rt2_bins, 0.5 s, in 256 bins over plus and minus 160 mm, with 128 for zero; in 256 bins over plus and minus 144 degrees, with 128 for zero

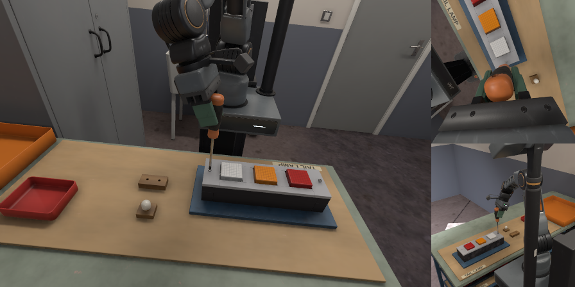R 468 -47 238, 8 37 -93, 98 -22 0, 32. Base. Camera 880 -28 461, -81 0 -58, -7 99 8

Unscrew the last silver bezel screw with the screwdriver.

0 134 129 128 128 128 179 252 128 128 128
